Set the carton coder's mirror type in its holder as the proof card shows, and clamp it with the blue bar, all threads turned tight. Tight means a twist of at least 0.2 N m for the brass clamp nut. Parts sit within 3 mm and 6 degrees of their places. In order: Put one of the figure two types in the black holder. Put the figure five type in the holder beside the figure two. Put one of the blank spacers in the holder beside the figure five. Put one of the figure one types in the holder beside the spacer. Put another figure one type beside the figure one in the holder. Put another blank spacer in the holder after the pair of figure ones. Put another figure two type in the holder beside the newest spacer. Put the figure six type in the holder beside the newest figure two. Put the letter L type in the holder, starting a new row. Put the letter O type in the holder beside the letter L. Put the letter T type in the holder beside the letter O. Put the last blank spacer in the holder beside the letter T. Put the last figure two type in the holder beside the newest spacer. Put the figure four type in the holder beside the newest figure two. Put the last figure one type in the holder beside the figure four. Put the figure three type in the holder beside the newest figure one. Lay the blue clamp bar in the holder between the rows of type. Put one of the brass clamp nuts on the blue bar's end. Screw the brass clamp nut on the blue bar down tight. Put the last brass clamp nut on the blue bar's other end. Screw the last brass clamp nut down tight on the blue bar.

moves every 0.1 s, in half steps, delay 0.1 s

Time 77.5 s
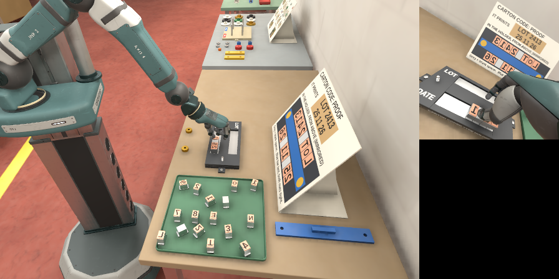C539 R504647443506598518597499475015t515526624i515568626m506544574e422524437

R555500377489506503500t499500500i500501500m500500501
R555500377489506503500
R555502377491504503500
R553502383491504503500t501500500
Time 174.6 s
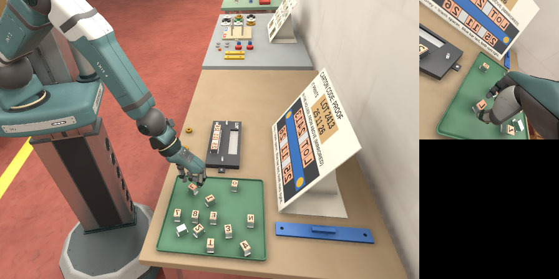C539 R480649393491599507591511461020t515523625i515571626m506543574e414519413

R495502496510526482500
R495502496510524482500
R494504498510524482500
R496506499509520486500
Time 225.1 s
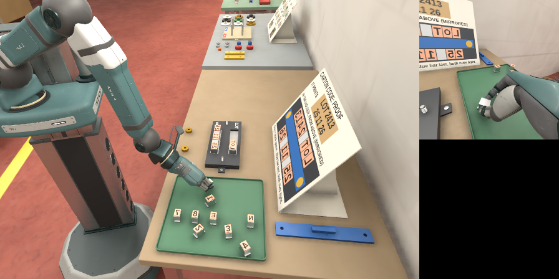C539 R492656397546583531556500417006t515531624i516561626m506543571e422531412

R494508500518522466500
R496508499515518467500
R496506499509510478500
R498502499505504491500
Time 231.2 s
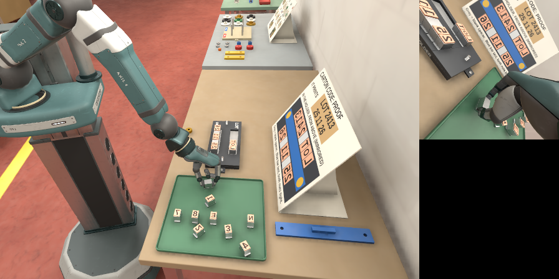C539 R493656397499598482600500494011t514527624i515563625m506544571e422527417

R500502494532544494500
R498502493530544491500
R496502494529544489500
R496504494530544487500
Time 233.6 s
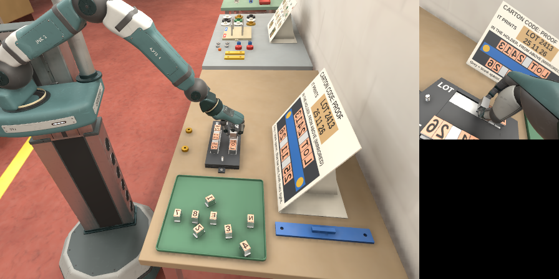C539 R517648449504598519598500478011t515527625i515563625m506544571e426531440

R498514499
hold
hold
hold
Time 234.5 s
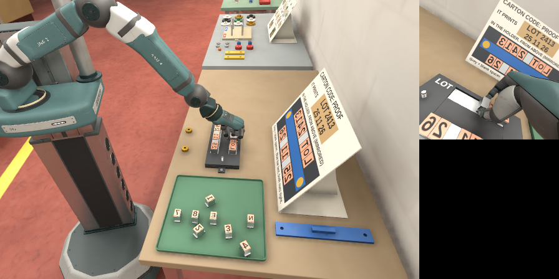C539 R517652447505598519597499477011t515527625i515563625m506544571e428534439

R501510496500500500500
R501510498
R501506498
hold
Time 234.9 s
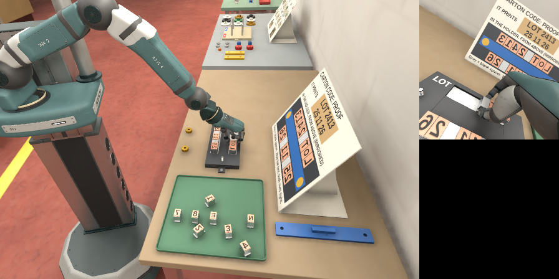C539 R517654446505598519597500476011t515527625i515563625m506544571e429535439

R501500498
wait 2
R500500500
hold
Rt500503499i500498500
Rt500501500i500499500
Rt500499500i500501500
Rt500497500i500503500
Rt500495500i500506500
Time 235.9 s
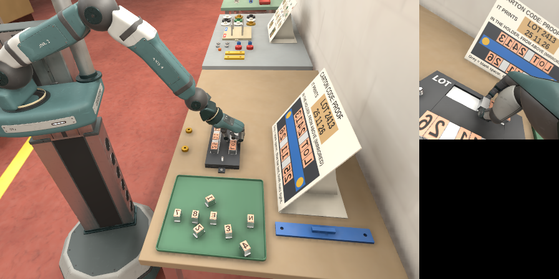C539 R517654446505598519597499476013t515526625i515563626m506544571e429536439

Ri500505500
Rt500499500i500504500m500500501
Rm500500502
R500498500t500502500
R501488504m500500502
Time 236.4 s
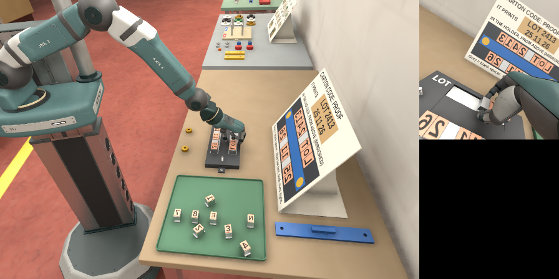C539 R517654446505598519597499476019t515522625i516569626m506543572e429536439

R500476506t501503500i500499500m500500502
R492466493500502500500t500504499i500496499m500500501
R485462470500506500500t500502500i500499500m500500501
R472474432500512500500t500501500i500499500
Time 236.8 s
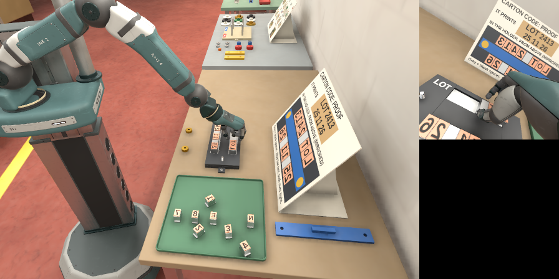C539 R517650446505598519597499476016t515525625i516568625m506543574e427533439

R462490399500518500500
R457500382502522501500
R456502378502524501500
R455502376500524500500
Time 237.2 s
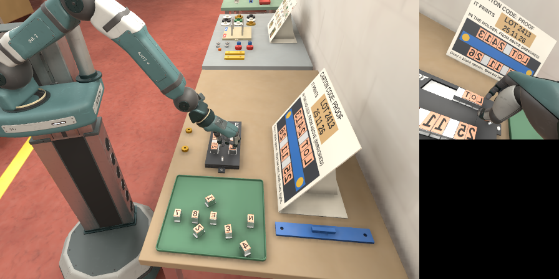C539 R510647429508598519594499465015t515526625i516568625m506543574e424527431

R453502375500524500500
R453502375500526500500
R455500374500526500500
R453502373500526500500
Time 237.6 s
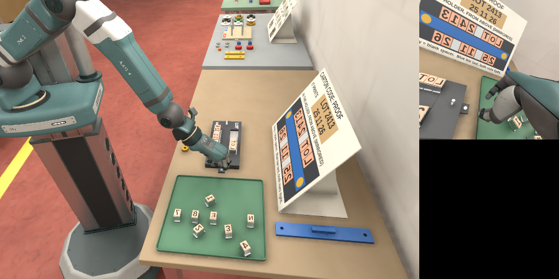C539 R501647404512598518586499449015t515526625i516568625m506543574e420524419

R453502373500526500500
R453502373500526500500
R452500377500524500500
R456500384500522500500
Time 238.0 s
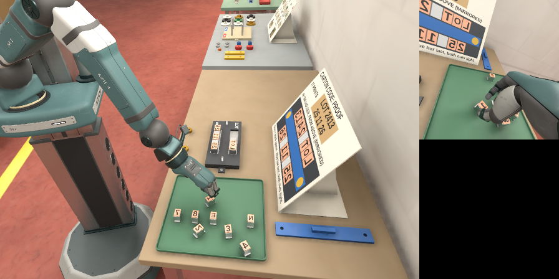C539 R492648379515597516575500434015t515526625i516568625m506543574e416524407

R462500399500520500500
R471500427500514500500
R481500456500508500500
R491500476
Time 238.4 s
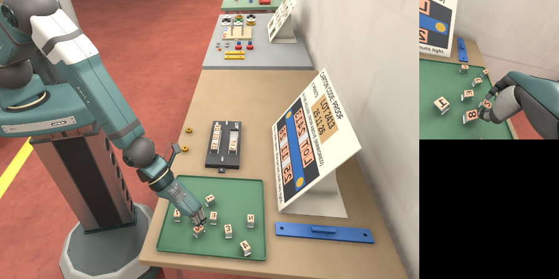C539 R485648359517597515565500424015t515526625i516568625m506543574e412525399

R494500487500502500500
R496500492
hold
hold
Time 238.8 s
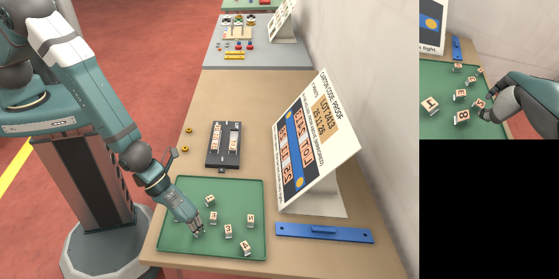C539 R483648356517597514563500422015t515526625i516568625m506543574e411526397

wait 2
R508510501500498500500
R515522499
R515530499500498500500
R509528497
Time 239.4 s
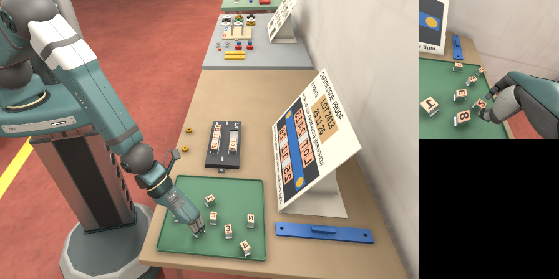C539 R485650355517598514564500423015t515526625i516568625m506543574e412528397

R503522499
R500514500
R500506500
hold
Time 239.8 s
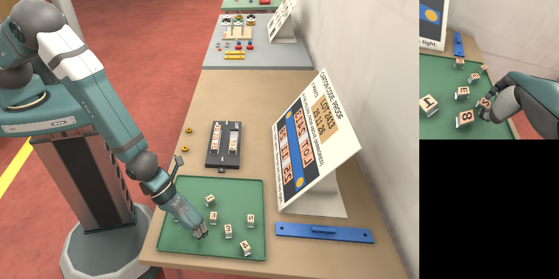C539 R486655355517598514564500423015t515526625i516568625m506543574e414532395

Rt500505500i500495500
hold
Rt500505500i500495500
Rt500505500i500495500
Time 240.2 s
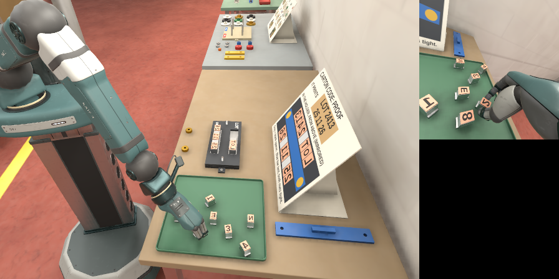C539 R486655355517598514564500423010t515529625i516564626m506543574e414532395

Rt500505500i500495500
Rt500501499i500498499
Rt500503499i500497499m500500499
Rm500500498
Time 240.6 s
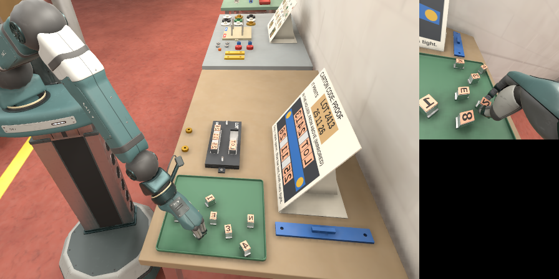C539 R486655355517598514564500423006t515531625i516562626m506543574e414532395

Rm500500497
Rt500503499m500500497
hold
hold
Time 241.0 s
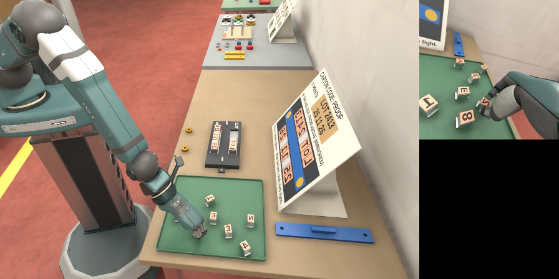C539 R486655355517598514564500423006t515532625i515561626m506544571e414532395

R498490499
R498478499
R500458500
R502446507500498500500
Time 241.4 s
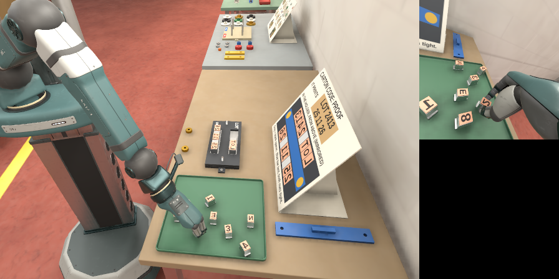C539 R486652355517598514564500423006t515532624i515562626m506544571e413530396

R512452527500494500500
R524470554500488500500
R539492585500482500500
R550504605500480500500
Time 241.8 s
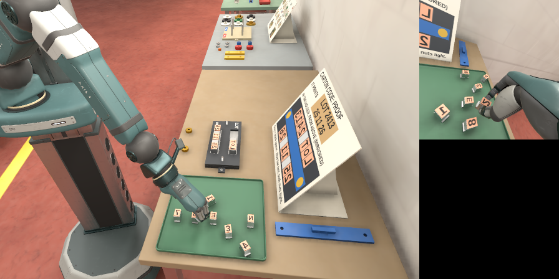C539 R489644362516598514568499427006t515532624i515562626m506544571e412524400

R555512615502478501500
R555514615502478501500
R548514602500480500500
R538516584500484500500
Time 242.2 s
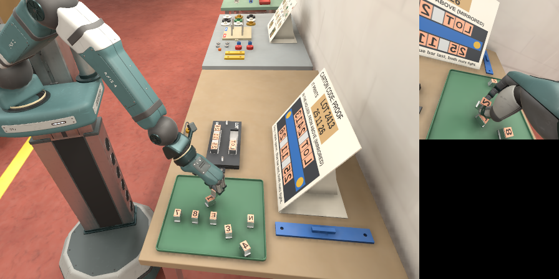C539 R500646385513598517579500438006t515532624i515562626m506544571e417525410

R524522556500488500500
R515526532
R506530515
R502528507
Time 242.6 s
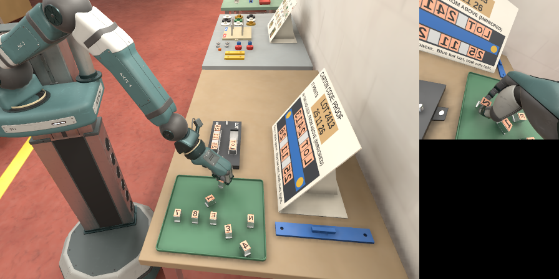C539 R504651395512598518583500444006t515532624i515561626m506544571e422529415

R501520503
R500510500
R498504499
hold
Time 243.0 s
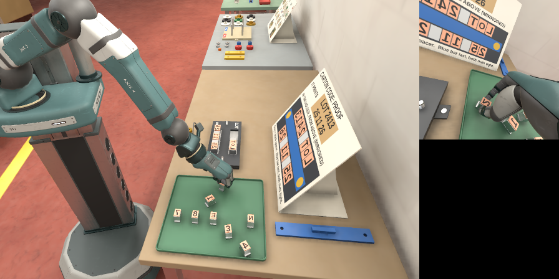C539 R505655395512598518583500444006t515532624i515561626m506544571e424532414

hold
R500500500
hold
R500500500497496501500
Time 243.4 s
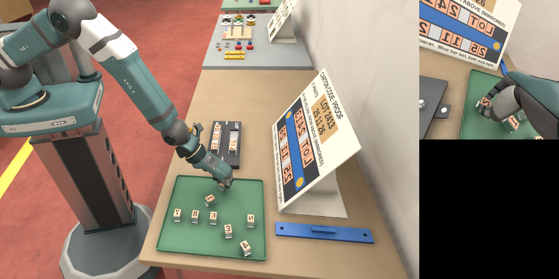C539 R505655395512598518583500444006t515532624i515561626m506544571e424532414

R502502501494490504500
R501502503489484507500
R501502503485476508500
R503502505478468510500
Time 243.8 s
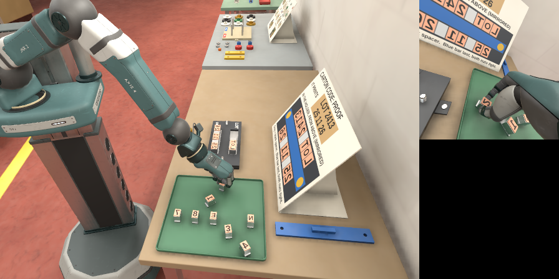C539 R505655395508599514587500451006t515532624i515561626m506544571e424533415

R503502505475462511500
R503502505472458510500
R500502506470458507500
R500502506471458505500
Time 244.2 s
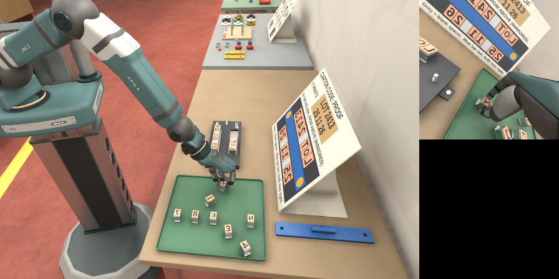C539 R505655395500600496597499477006t515532624i515561626m506544571e424533416

R500502506469458505500
R500504506470460503500
R497504508469460498500
R496504507468462496500
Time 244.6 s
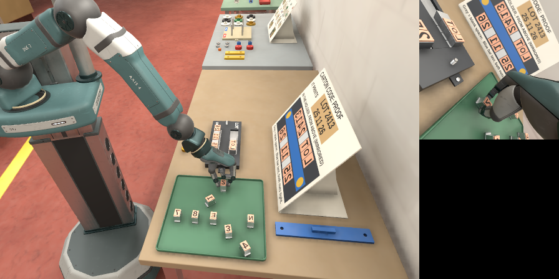C539 R505656396502597474600500506006t515532624i515561626m506544571e425533417

R496504507466462493500
R496506505465464491500
R494506504464466488500
R494506504463468486500
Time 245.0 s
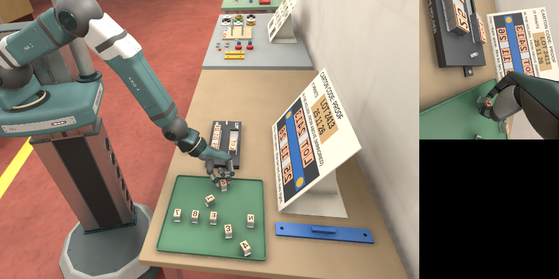C539 R505656396517587453594500533006t515532624i515561626m506544571e425533419

R494508504463470484500
R494508504462474481500
R494508504465478480500
R495506503477486486500
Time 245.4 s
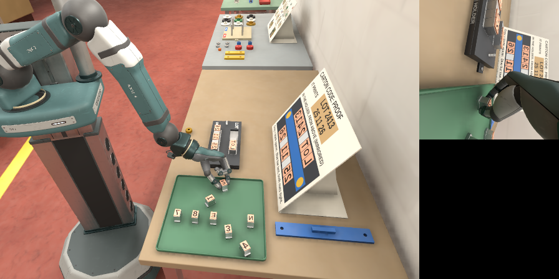C539 R504657397537569438586500551006t515532624i515562626m506544571e427536420

hold
R501500498499500497500
R501500498
hold
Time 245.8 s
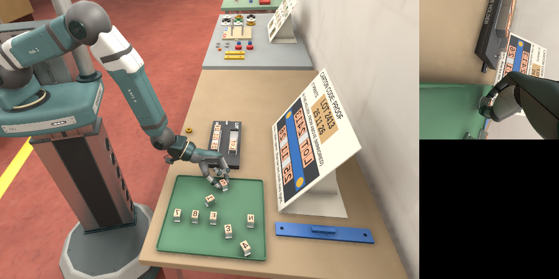C539 R504657397543562435584500555006t515532624i515562626m506544571e428538420

Rt500502500
Rt500501500i500499500
Rt500499500i500501500
Rt500497500i500503500
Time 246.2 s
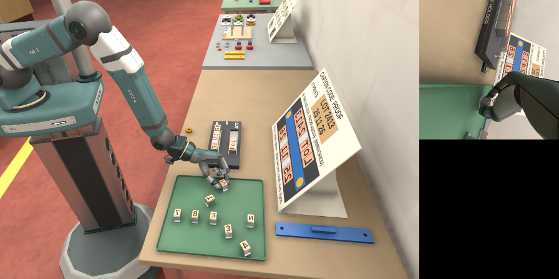C539 R504657397543562435584500555007t515531625i515562626m506544571e428539420

Rt500495500i500505500
Rt501493500i500507500m500500502
Rt501496500
Ri500503500m500500502
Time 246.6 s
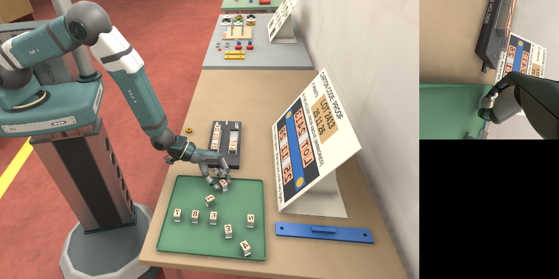C539 R504657397543562435584500555015t515525625i515568626m506544572e428539420

Rm500500502
hold
R500498500
R500486500
R500472500503502499500t500499500i500501500
R501466498518510497500
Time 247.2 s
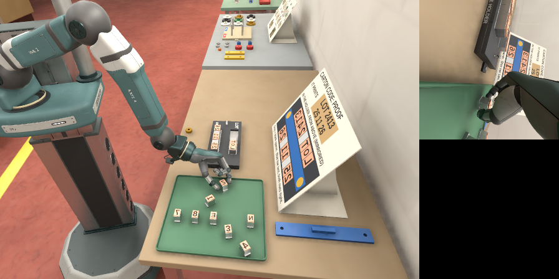C539 R504656397543562435584500555017t515524624i515569626m506543574e428538420

R501470496534522494500
R502480494547530492500t500499500
R502490494552534490500
R502496494554538488500
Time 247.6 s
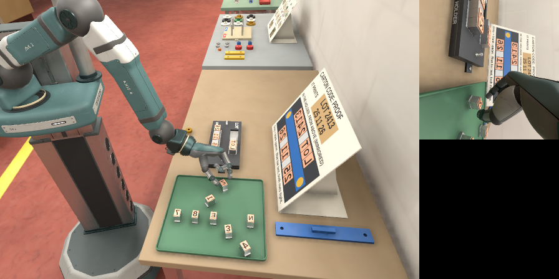C539 R504651396537574443590487541018t515524624i516570626m506544574e425532420

R502496494554538488500
R501496492554538488500
R498496493555538487500
R498498493555540487500
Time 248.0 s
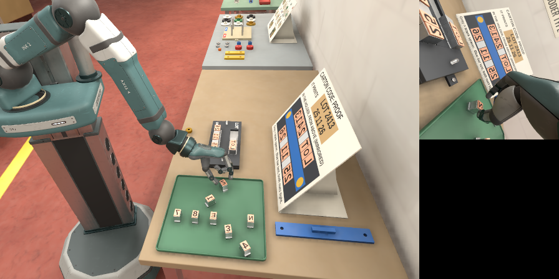C539 R504650396531589466595469507019t515523624i516570626m506544574e424531418

R499500491555540487500
R499500491555540487500
R498500493553538486500
R496500492553538486500
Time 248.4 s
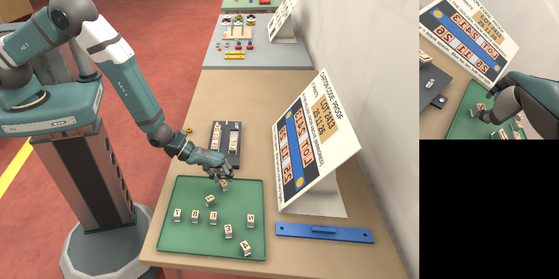C539 R504650396535594494588465467019t515523624i516570626m506544574e423532416

R496502492553540486500
R496504492553540486500
R496504494553540486500
R496504494553540486500
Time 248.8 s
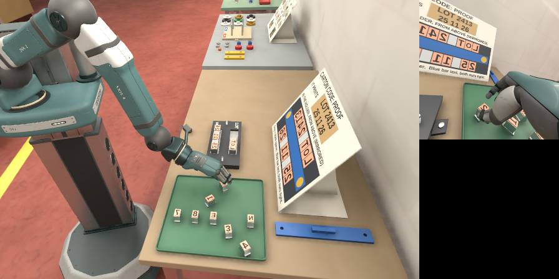C539 R504650395546587518571477433019t515523624i516570626m506544574e423532414

R496506494549536485500
R497516497535526489500
R497524497521516494500
R499522497
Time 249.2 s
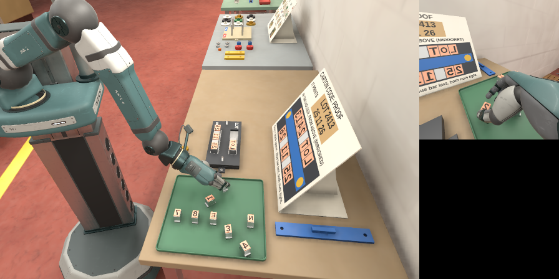C539 R504652395560574532550497413019t515523624i516570626m506544574e424535413

R498516499503502499500t500505500i500493500
R500508500
Rt500505500i500493500
Rt500505500i500493499
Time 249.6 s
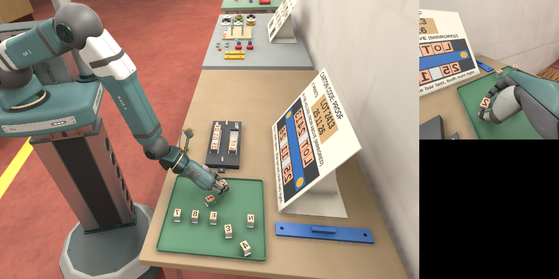C539 R504655395562572533547500412013t515527624i516566626m506544574e426538412

Rt500502500i500496499
Rt500502499i500496499m500500498
hold
Rm500500497
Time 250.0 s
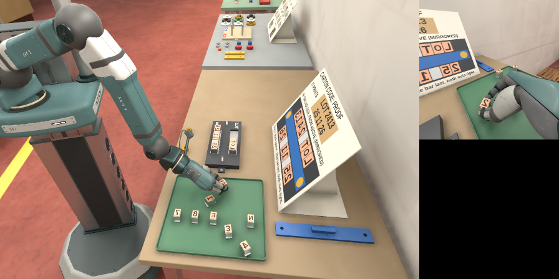C539 R504655395561572533547500412011t515527625i515563626m506544574e426538412

hold
hold
R500500500499498504500
R500502500495494509500
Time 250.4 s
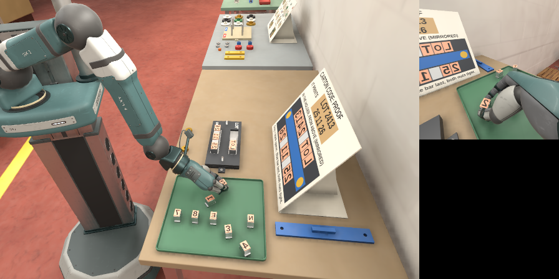C539 R504655395561572533547500412012t515527624i515563626m506544571e426538412

R502500501491490514500
R504500501487486521500
R506498502483478526500
R506498502480474529500
